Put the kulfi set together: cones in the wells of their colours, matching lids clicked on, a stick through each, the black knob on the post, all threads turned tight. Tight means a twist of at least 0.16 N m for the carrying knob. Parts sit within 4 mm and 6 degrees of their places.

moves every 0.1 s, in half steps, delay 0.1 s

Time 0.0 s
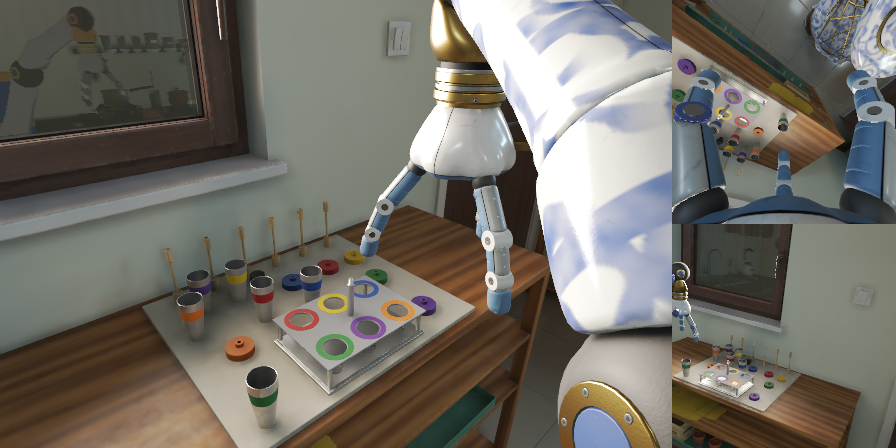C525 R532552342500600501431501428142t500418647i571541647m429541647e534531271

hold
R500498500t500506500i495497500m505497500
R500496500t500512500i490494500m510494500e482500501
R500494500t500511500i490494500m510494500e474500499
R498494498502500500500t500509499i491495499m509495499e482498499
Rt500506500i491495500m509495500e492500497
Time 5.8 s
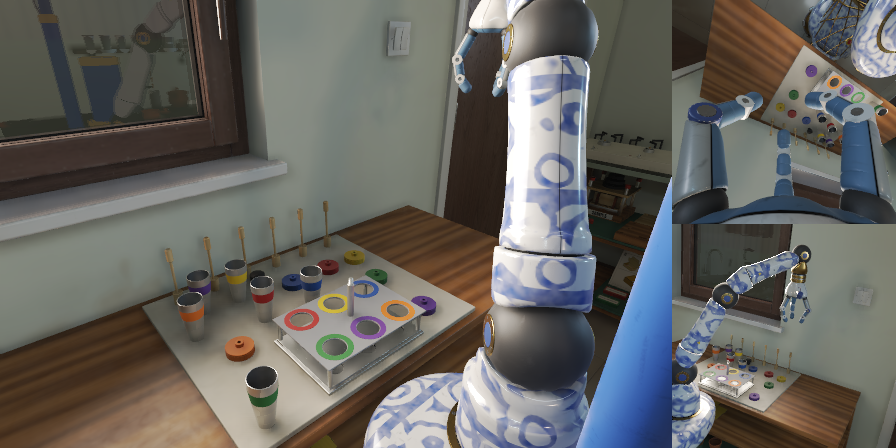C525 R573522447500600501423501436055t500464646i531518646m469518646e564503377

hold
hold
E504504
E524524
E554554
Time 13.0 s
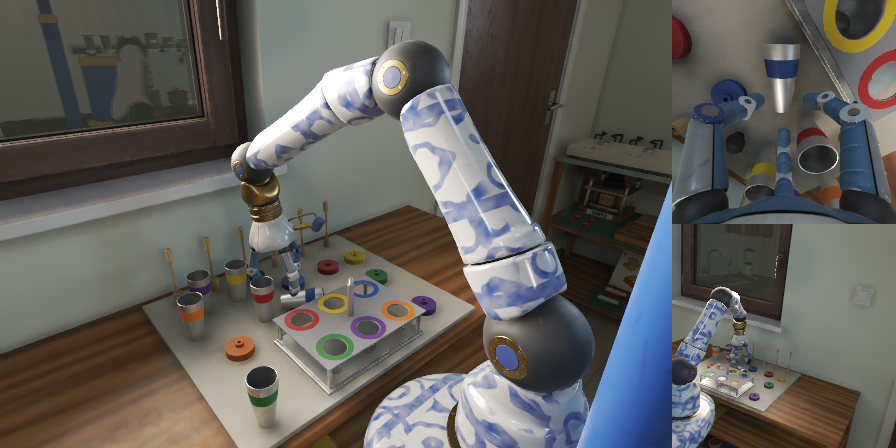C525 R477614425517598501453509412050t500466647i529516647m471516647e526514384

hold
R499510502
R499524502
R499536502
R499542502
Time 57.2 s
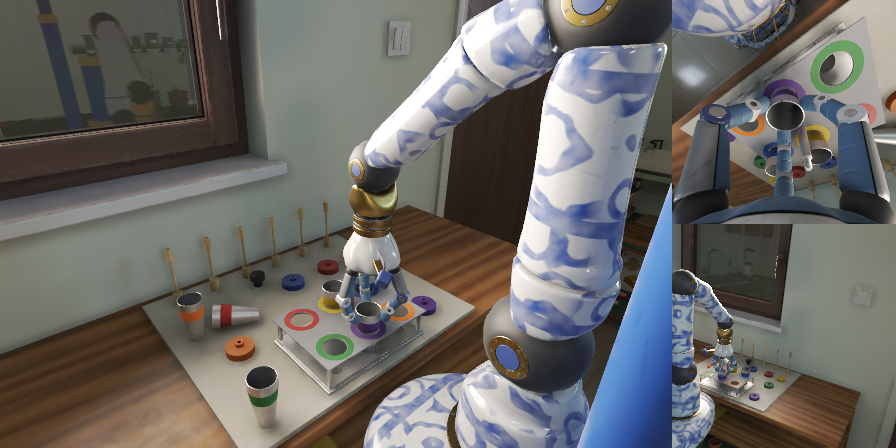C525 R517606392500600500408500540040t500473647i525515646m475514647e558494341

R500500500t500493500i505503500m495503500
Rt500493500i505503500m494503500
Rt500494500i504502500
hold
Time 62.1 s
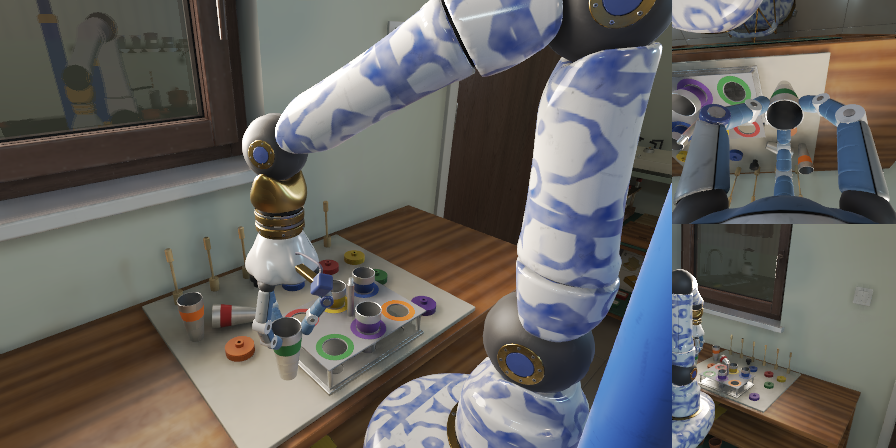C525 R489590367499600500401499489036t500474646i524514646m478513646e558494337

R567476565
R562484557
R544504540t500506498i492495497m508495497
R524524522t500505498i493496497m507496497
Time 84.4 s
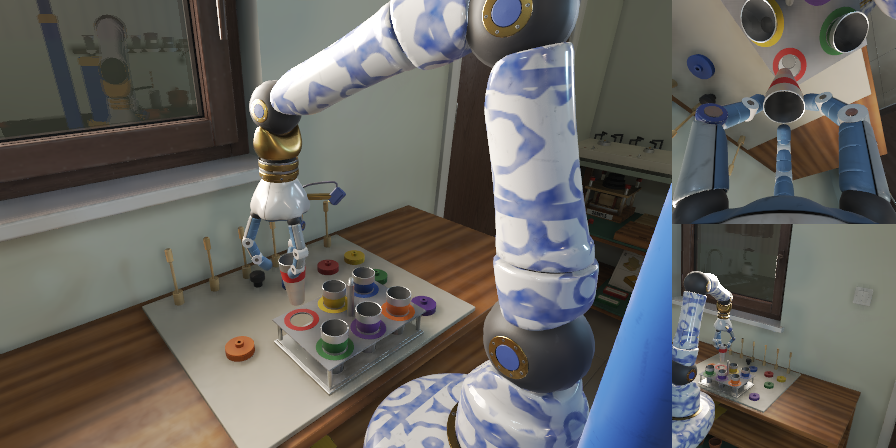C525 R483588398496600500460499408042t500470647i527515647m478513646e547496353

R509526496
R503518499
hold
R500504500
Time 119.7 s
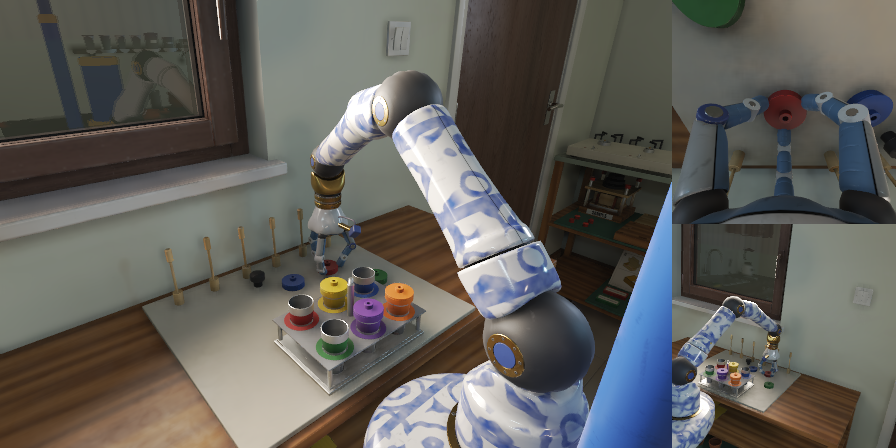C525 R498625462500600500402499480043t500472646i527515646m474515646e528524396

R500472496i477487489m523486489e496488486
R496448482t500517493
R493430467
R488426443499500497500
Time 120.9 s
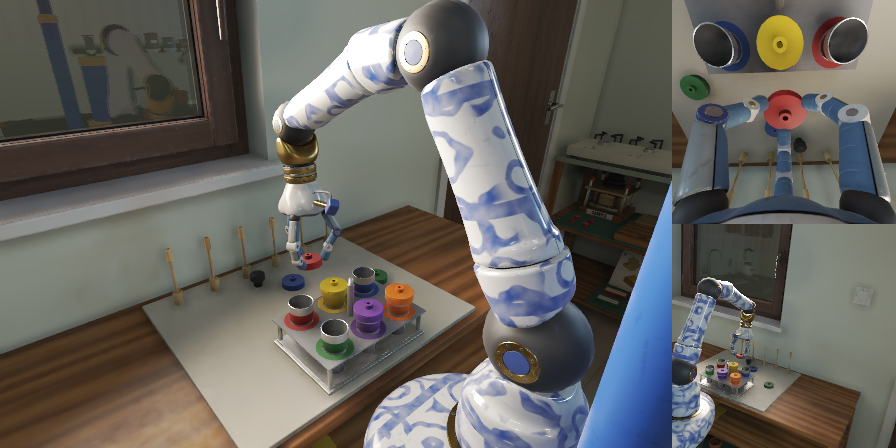C525 R489597418509599489401507487043t500472646i527515646m474515646e532503367

R479480406489504491500
R485490428
R489504450
R494512474
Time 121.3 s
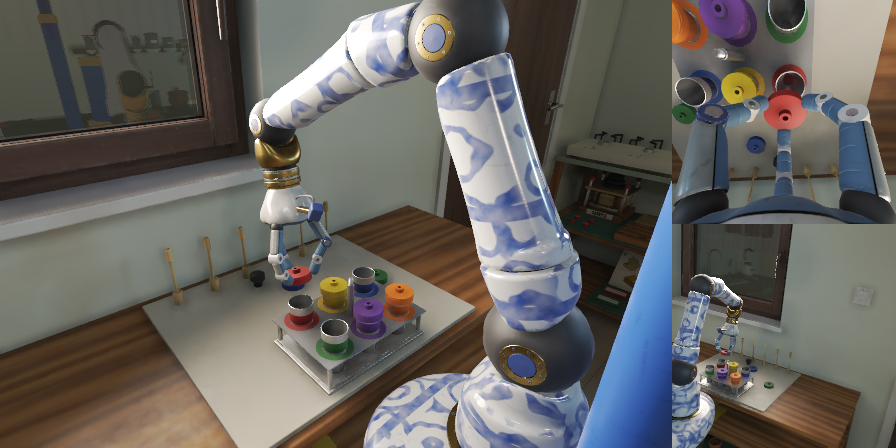C525 R485595402512598484401510488043t500472646i527515646m474515646e533501361

R498516492
R498512499
Rt500518493i477486489m523485488
hold
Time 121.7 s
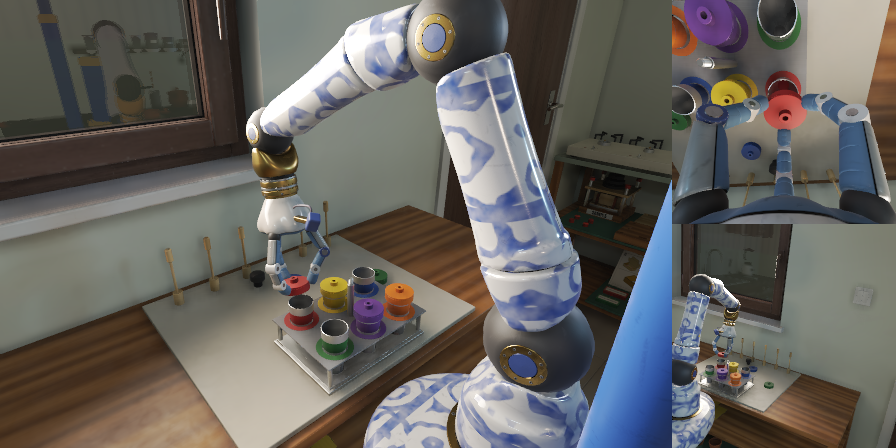C525 R485597400512598484401510488043t500472646i527515646m474515646e533501361

hold
hold
R505508498497500501500
R509516496t500517493m522486489
R509520496
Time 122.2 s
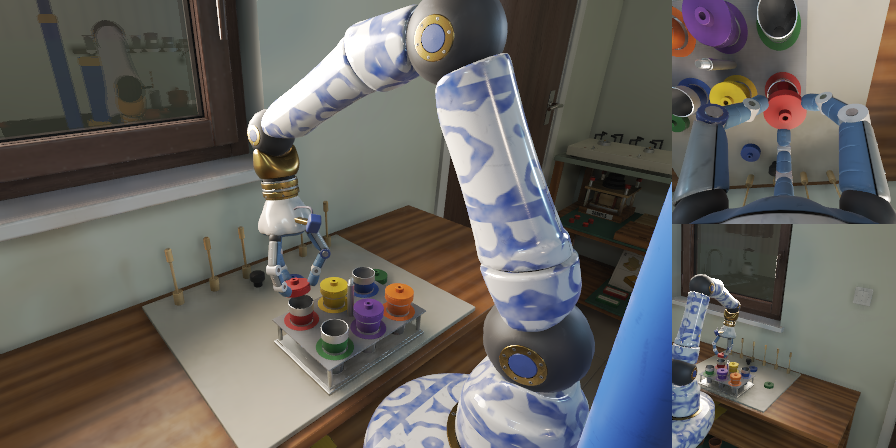C525 R486599400512598482401510488043t500471646i527515646m474515646e533501362

R508520493
R508514490
R509506489
R507502492502500501500
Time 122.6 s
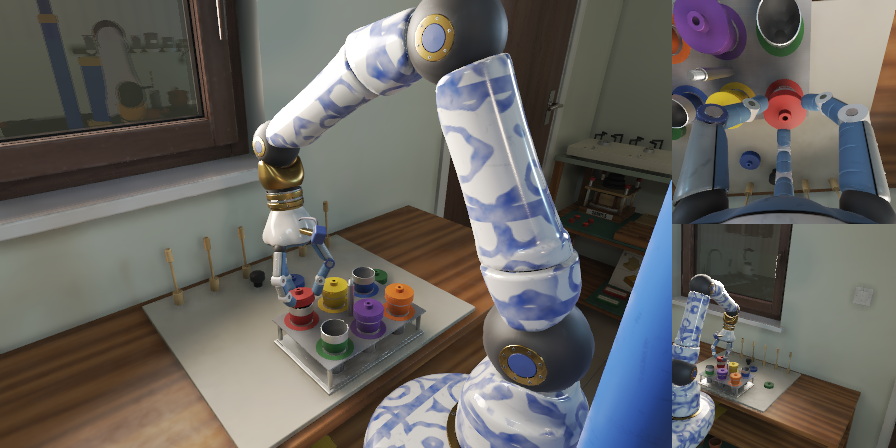C525 R487602398512598482401510488043t500471646i527515646m474515646e533501361

R505504496505500503500
R503506495513500509500
R502506496521500516500
R501504498521500516500
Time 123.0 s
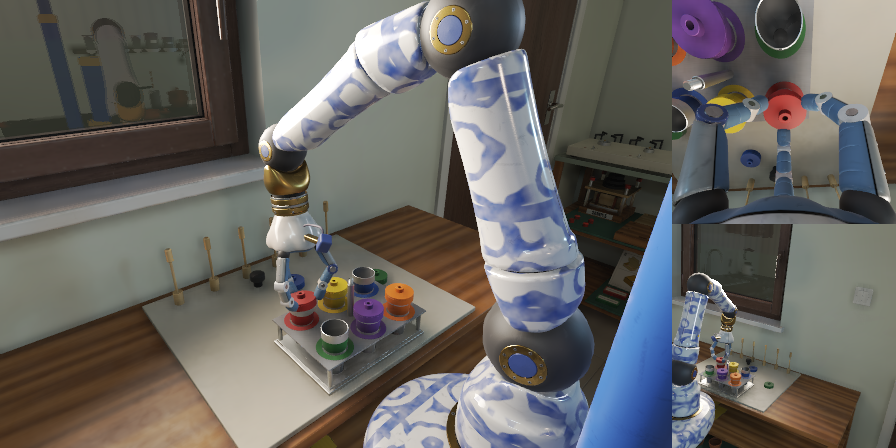C525 R488603398505599491401504488043t500471646i527515646m474515646e538499357

R500502500516500513500
hold
R500500500504500502500
hold
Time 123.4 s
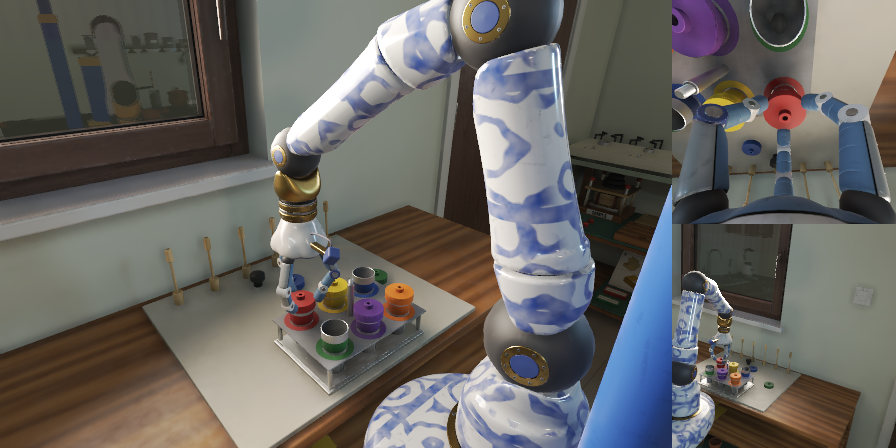C525 R488603398499600499401499488043t500471646i527515646m474515646e541497354

hold
R500504500
R500510500
R500512500
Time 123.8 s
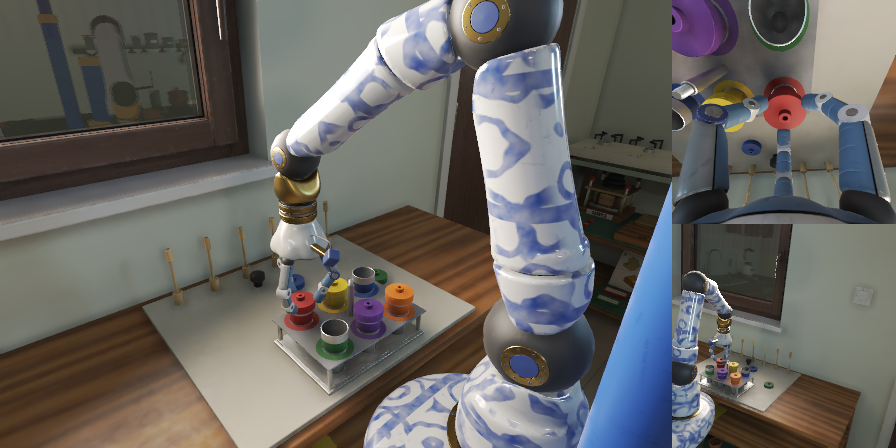C525 R488604398499600499401499488043t500471646i527515646m474514646e541497354

R500514500t500519493i477486489m523485489
R500518500t500520492i476485488m524485488
R500522500t500521491i475484487m525484487
R500522500i473485486m527485486
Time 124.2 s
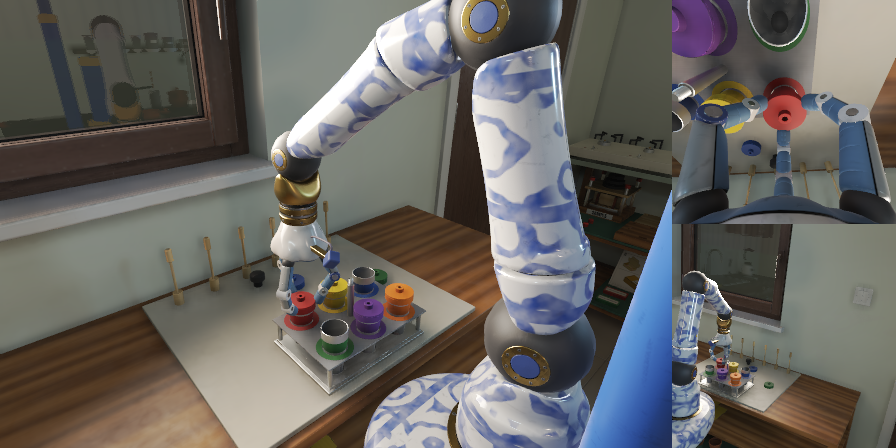C525 R488605398499600499401499488043t500471646i527515646m474514646e541497355

Rt500516494i479488491m521488491
R502510501t500506498i492496498m507496498
R502502501t500499500i500500501m499500500
Rt500499500m499500500
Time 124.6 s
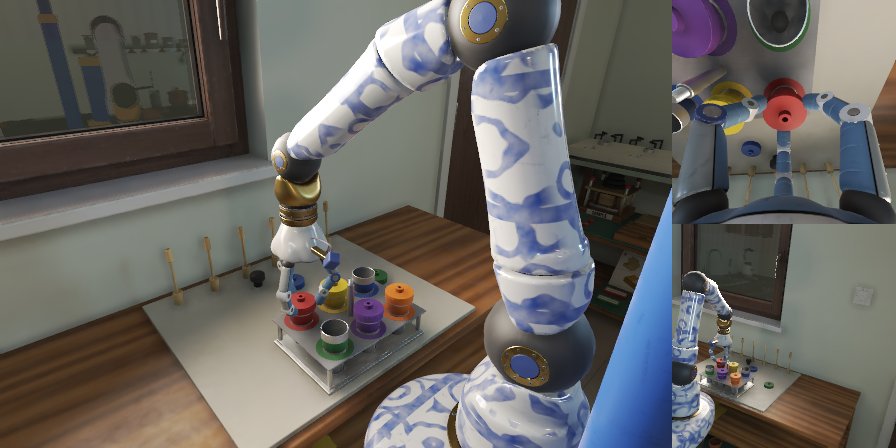C525 R488605398499600499401499488046t500470646i528516646m474515646e541498354

R500504500t500499500i501500500m499501500
Rt500498500i501500499m498501500
Rt500494500i504502499m495503500
Rt500492500i506504500m494504500
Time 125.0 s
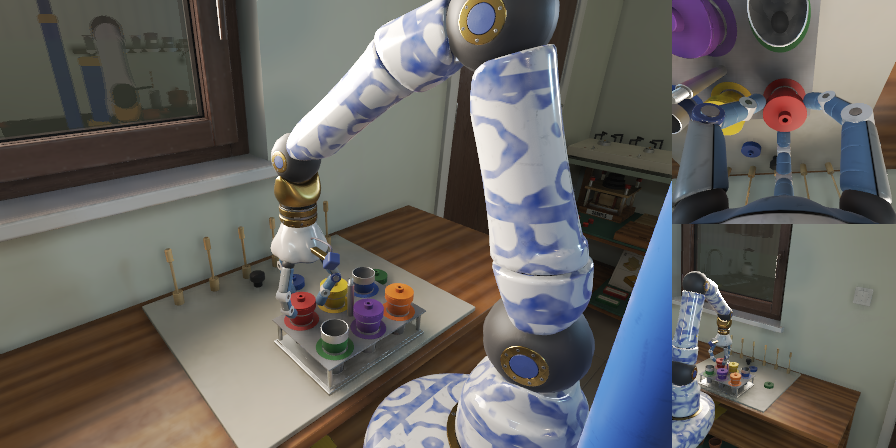C525 R488605398499600499401499488051t500466646i530517646m471516646e541498355

Rt500494501i505503501m495503501
R500498500t500498501i502502501
R500486500
R500474504i499500500
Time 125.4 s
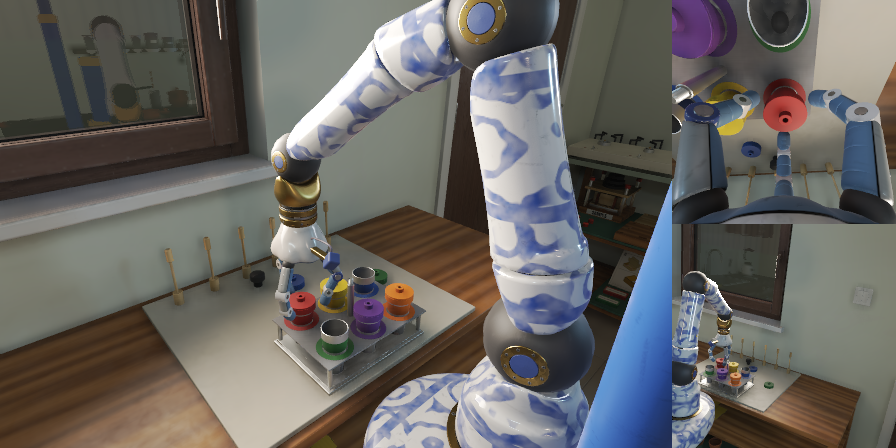C525 R488604398499600499401499488062t500461647i534520647m466519647e541497354

R495460525
R491456550
R486474579500498500500
R482500599500494500500
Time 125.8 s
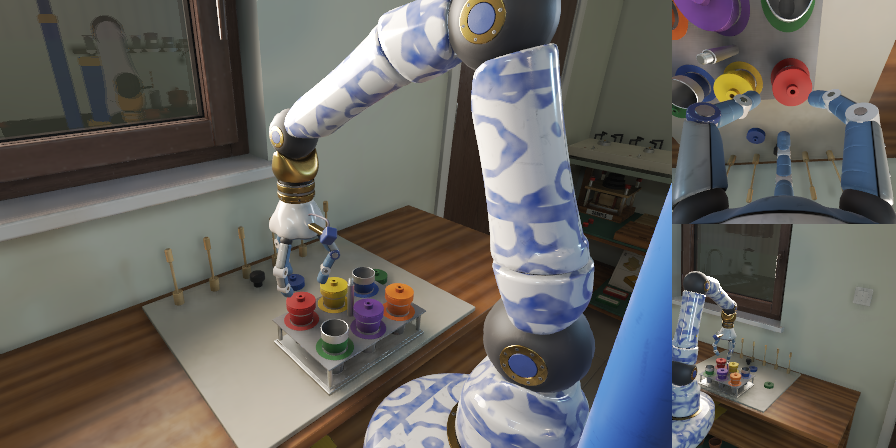C525 R486597408499600499401499488062t500461647i534520647m466519647e539498357

R479516607501494498500
R482524607503494499500
R481530604504494502500
R482536602502492501500
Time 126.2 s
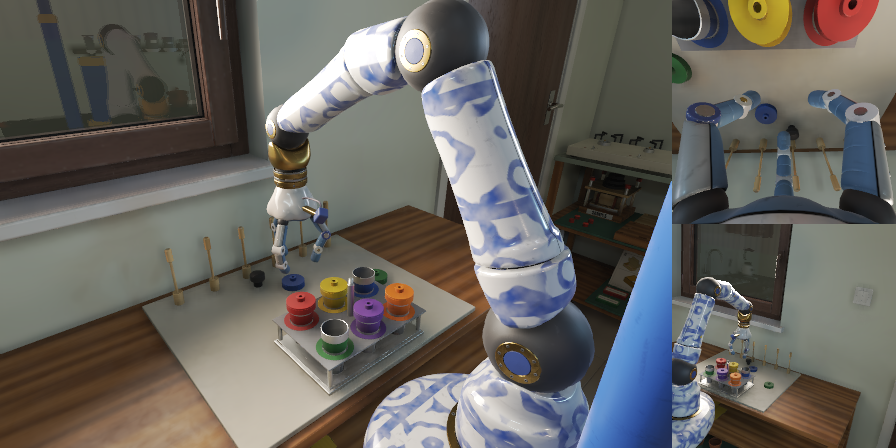C525 R482601431500600499401500483062t500461647i534520647m466519647e529507372

R483548589
R486558570
R492560539504500502500
R498556512e482520513
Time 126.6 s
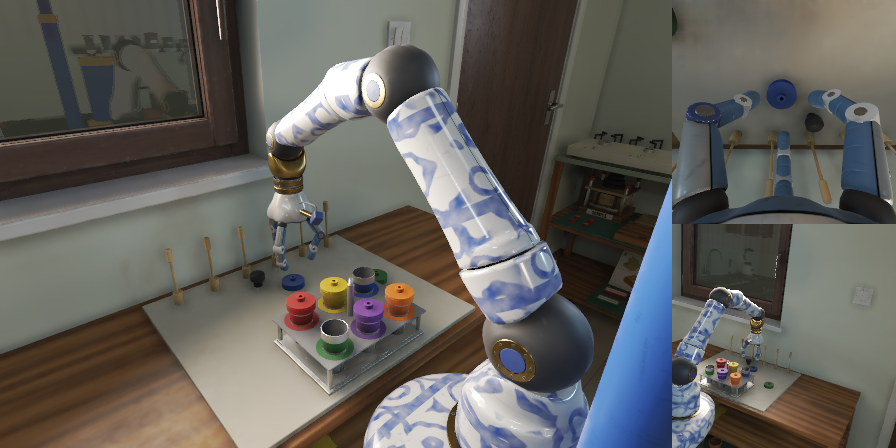C525 R479613446500600499402500481062t500461647i534520647m466519647e522517385

R500542500
R500526500
R500512500
hold
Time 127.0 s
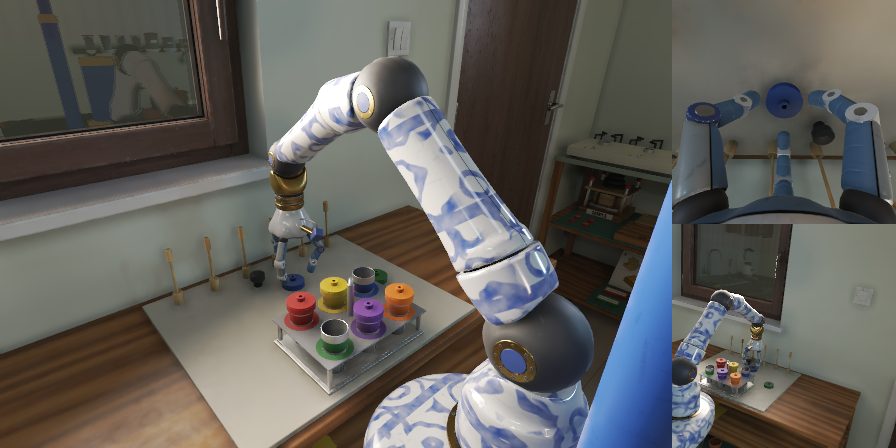C525 R479619446500600500402500481062t500461647i534520647m466519647e520519386

hold
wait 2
R500506500
R500514500t500504500i498499500m503499500
R500522500t500506500i493496500m508496500
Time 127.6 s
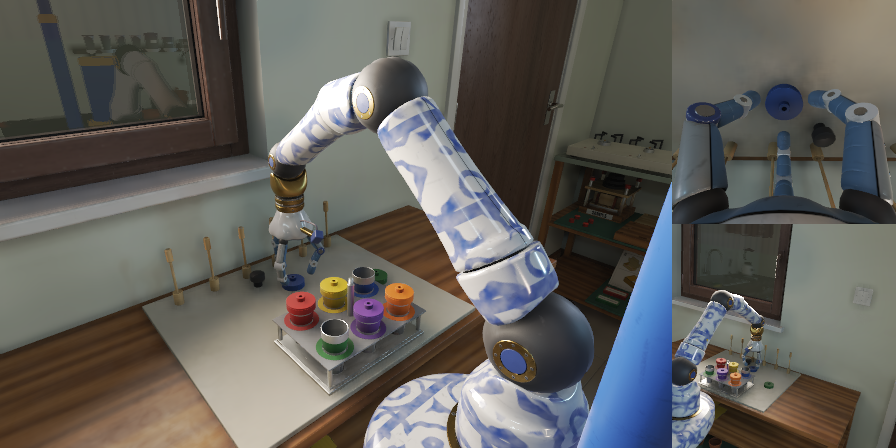C525 R479621446500600500402500481061t500462647i534520647m466519647e520519386

R498524499i491495500m506497500
R500520500t500506500i496497500m505497500
R500512500t500505500i496497500m504497500
R500506500t500509497i491494496m511494496
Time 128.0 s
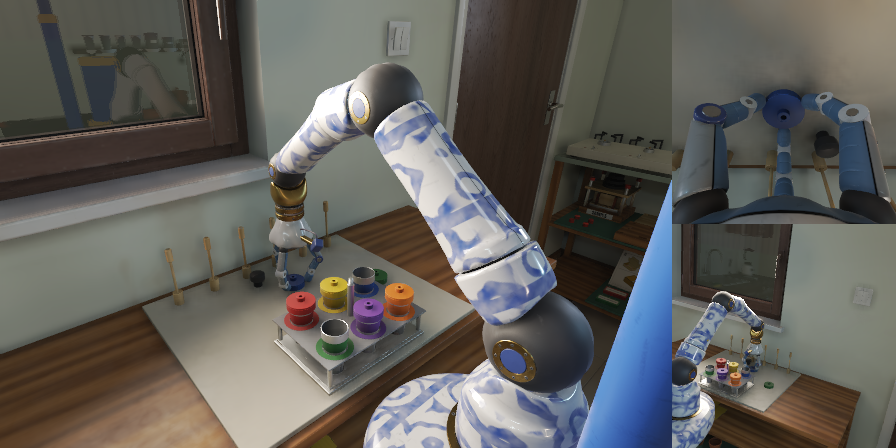C525 R479625446500600500402500481047t500469647i527516647m472516647e519521387

Rt500518492i476487488m524486488
Rt500525488i469483482m532482481
Rt500523490i471484485m529483484
R500500500t500524489i469483483m531481482
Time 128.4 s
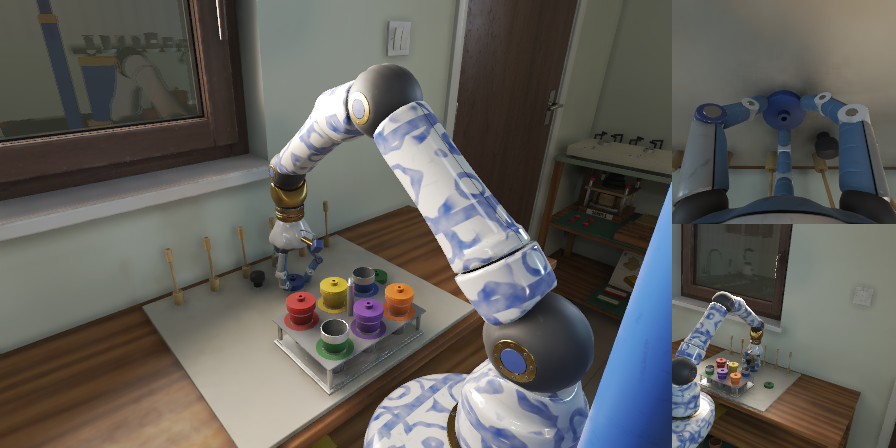C525 R479625446500600500402500481043t500471646i525515646m474516646e519521387

R500490500t500525489i469483482m532481481
R501476498
R507454495t500524489
R515434490m532482482
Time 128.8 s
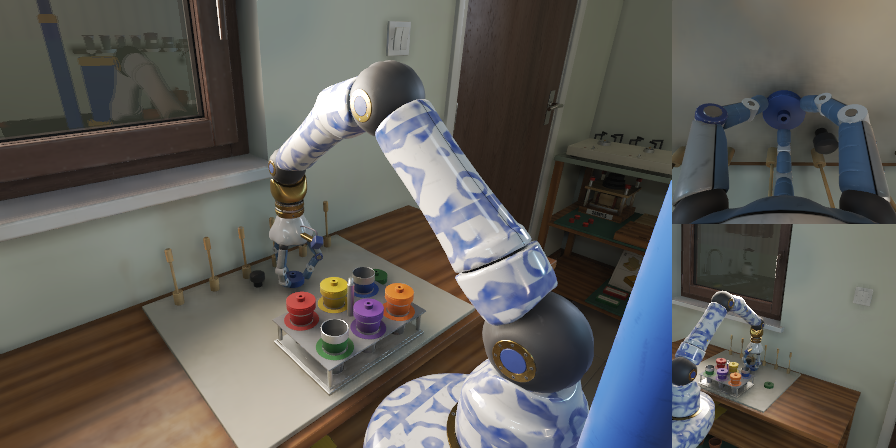C525 R480620445500600500402500481043t500471646i525515645m474515646e520519385

R531426481496498498500
R549426470494496494500
R562436461491494491500
R573446456488494489500
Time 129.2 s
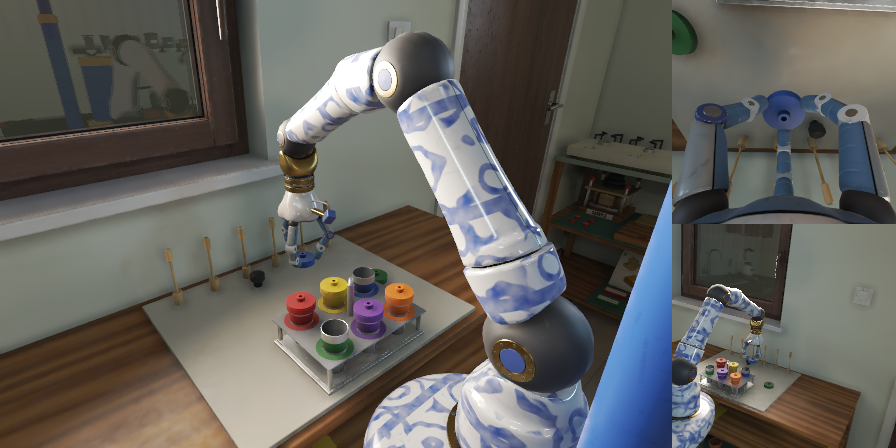C525 R489604439503600497402502478043t500471646i525515645m474515646e528510378

R576456453486494488500
R577462451487492486500
R574468454487492486500
R566474459488494489500
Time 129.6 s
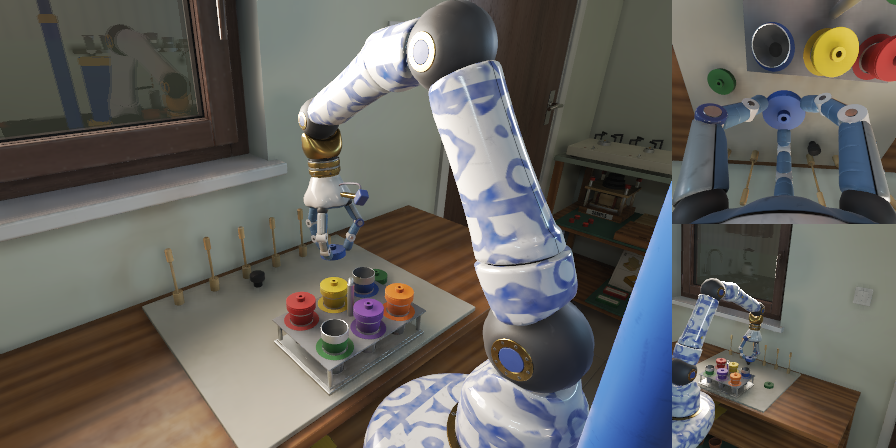C525 R505596429512599489404508473043t500471646i525515645m474515646e537503371

R550490471
R533504482496500495500
R516512491
R505514498
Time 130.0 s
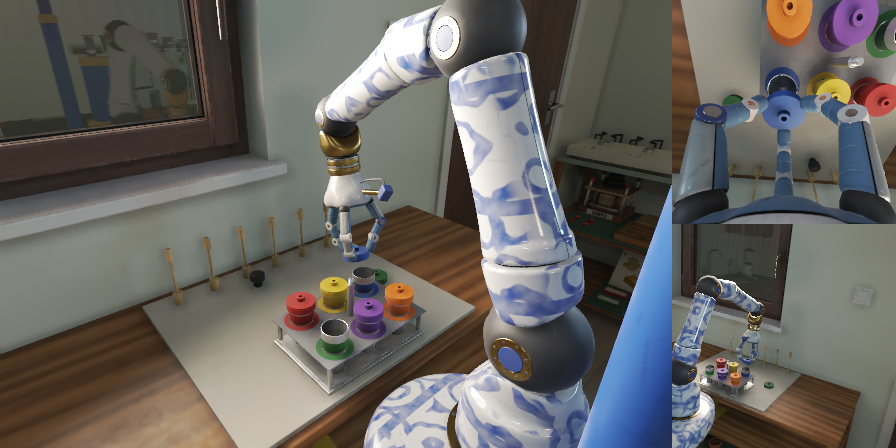C525 R513596424515598486405510472043t500471646i525515645m474515646e540501368

hold
R500504500i470483483m532483482
hold
hold
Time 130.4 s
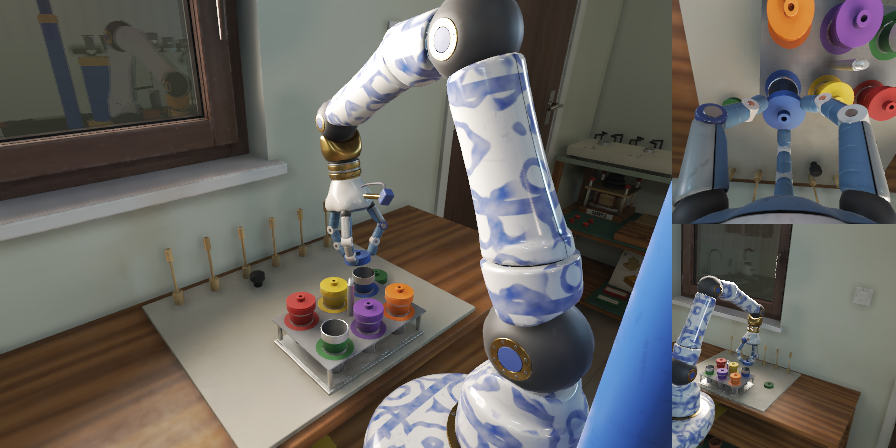C525 R513597424515598485405511472043t500471646i525515645m474515646e539501368

hold
R505506496
R511514492501500498500
R511518492
R508518493
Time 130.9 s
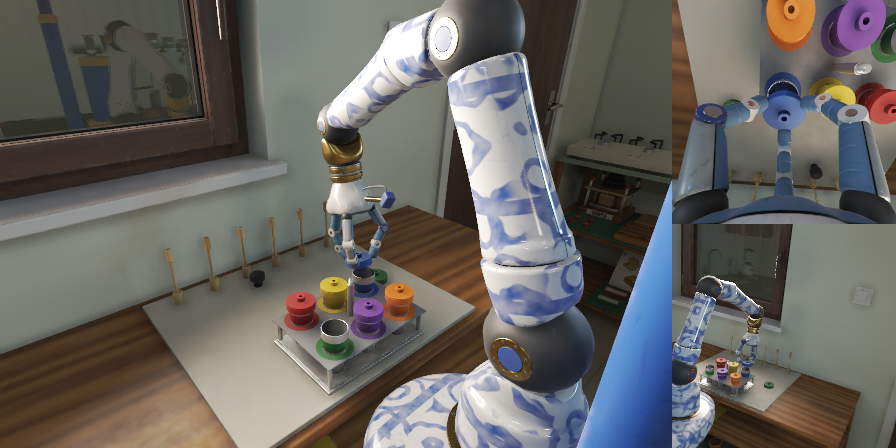C525 R515599423516598486405511472043t500471646i525515645m474516646e540501368

R509512491
R510506490
R508504493502500501500
R505504496504500502500m533483481
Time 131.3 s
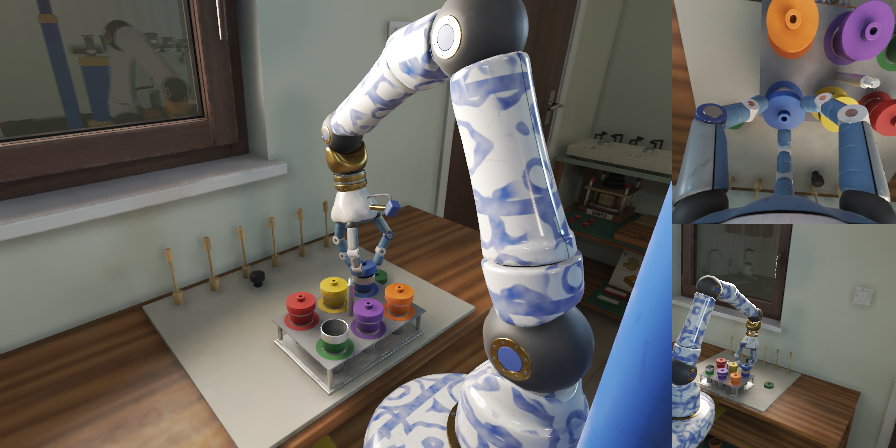C525 R516601421516598486405511472043t500471646i525515645m474516646e541501367

R504504497512500511500
R502506496519500520500
R502504496517500519500
R500502500513500514500
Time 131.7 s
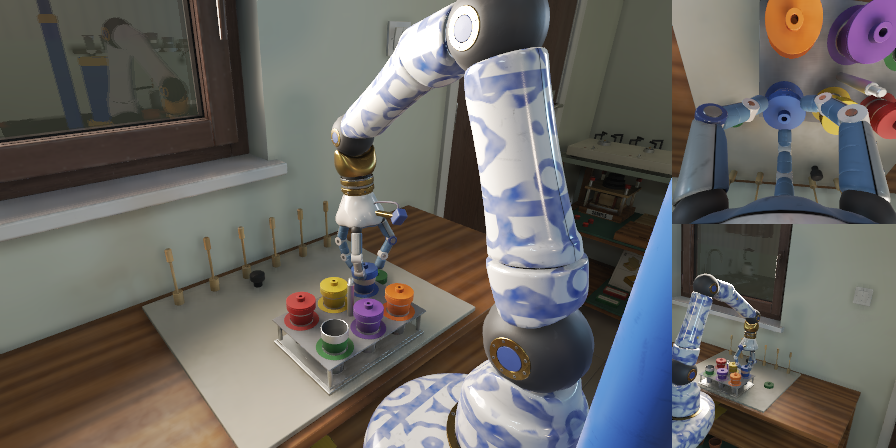C525 R517603421506600496404505472043t500471645i525515645m474516646e546498361

R499502502510500508500
hold
hold
R500504500
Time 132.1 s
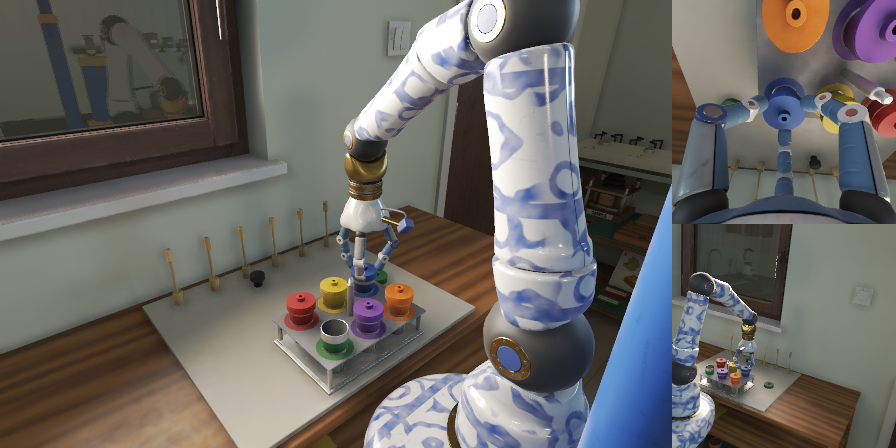C525 R517603421502600501404502472043t500471645i525515645m474516646e547497359

R500508500
R500512500499500502500
R500512500
R500516500i468483482m532482481
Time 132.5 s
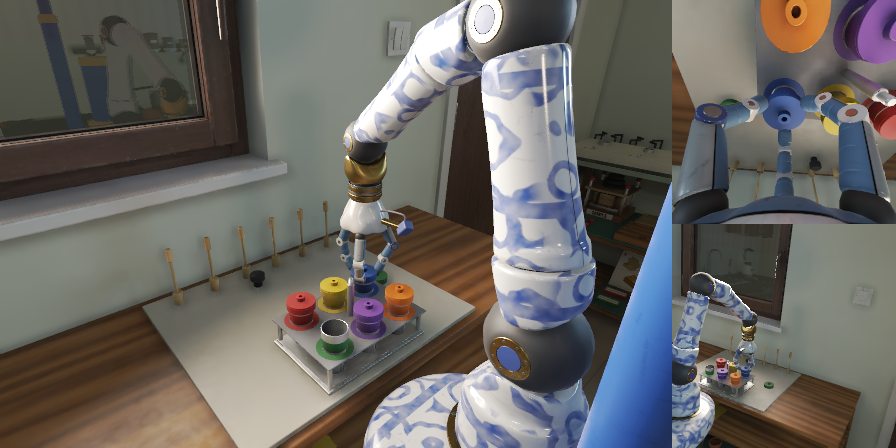C525 R517604421501600501404501473043t500471645i525515645m475516646e547497360

R500520500t500524489i467483481m533481480
Rt500526488i468481481m532480480
Rt500520492i475485487m526484487
R500510500t500507498i491495497m510494497
